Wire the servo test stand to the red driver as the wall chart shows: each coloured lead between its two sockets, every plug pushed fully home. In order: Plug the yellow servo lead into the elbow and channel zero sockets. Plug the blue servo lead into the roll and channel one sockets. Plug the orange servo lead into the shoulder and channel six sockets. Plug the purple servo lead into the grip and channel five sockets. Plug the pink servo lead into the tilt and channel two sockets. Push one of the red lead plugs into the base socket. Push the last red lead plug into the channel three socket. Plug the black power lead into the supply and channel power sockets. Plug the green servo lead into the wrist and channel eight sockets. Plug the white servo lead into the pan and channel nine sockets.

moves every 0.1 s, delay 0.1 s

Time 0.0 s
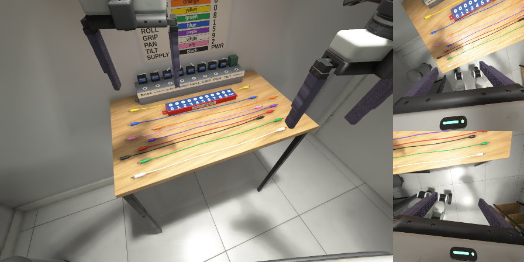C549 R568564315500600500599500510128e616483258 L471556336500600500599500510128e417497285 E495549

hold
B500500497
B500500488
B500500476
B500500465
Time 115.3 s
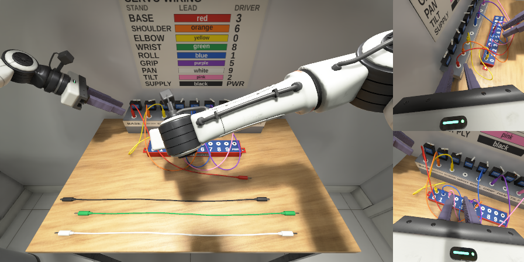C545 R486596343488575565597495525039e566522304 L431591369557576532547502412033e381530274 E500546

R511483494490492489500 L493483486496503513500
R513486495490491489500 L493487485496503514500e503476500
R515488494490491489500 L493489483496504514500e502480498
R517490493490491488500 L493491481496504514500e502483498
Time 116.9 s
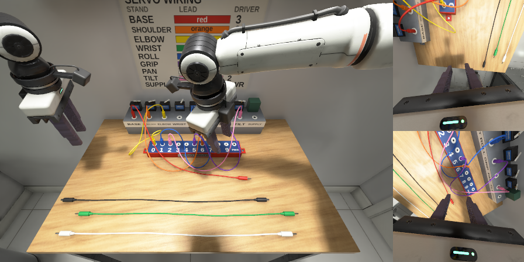C545 R522592329529595514550473582050e574513301 L414589328482598507520511403040e379512265 E500546

R524512491490490488500 L489514473496503514500e501503503
R523513491490490488500 L489515474496504514500e501507505
R522513491490491488500 L490516474496504514500e502510508
R521514492490491488500 L490518475496503514500
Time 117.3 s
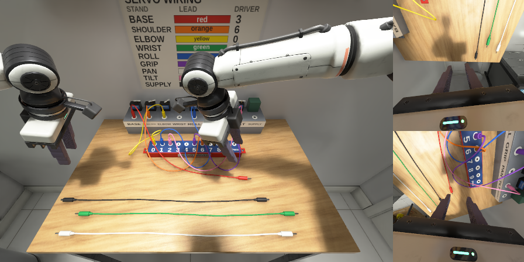C545 R532597325544590505533479592050e572516302 L409595316462592503513509401040e379515267 E500546

R520516492490491488500 L490519477496503514500
R519517493490491489500 L491519478496503514500
R518519493490491489500 L492521479496503514500
R517522494490490489500 L492524481496503514500
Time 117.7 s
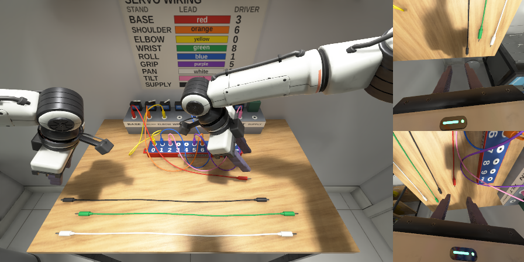C545 R541605322559581499517489598050e568522304 L406604306443582500507505400040e384517274 E500546

R515522495491491489500e485514503 L493525483496503513500
R512521495493493491500 L495523486497503510500
R508516496495495494500 L496518489498502507500
R506511498497497496500 L497512493499501504500
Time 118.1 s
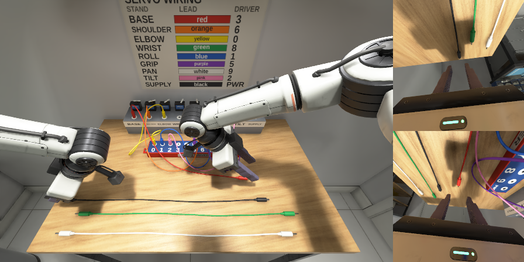C545 R546613320570572498505499600050e563528305 L403614300431572499502501400040e391523282 E500546

R503506499 L499506497499501502500
R500502499500499500500
hold
hold
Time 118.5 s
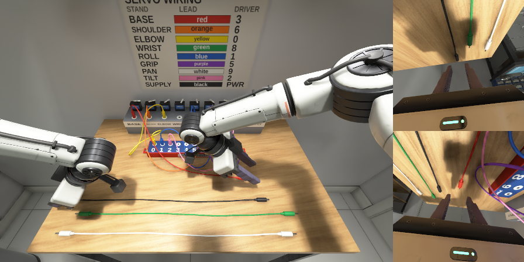C545 R547615319571571498503500600050e562529305 L403615299429571499501500400040e392524284 E500546

R497501501500501500477
R494503501500501500471
R489506500
R485508499
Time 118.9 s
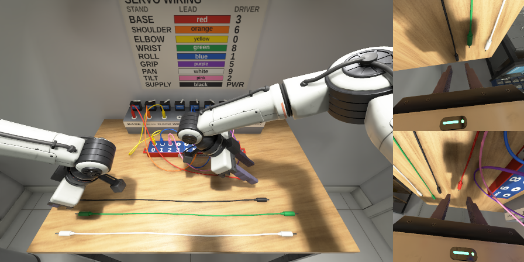C545 R544616320571571497504500600034e559531305 L403615299429571499501500400040e391524284 E500546

R486509499500501500500
R489509500
R493509500
R497508500
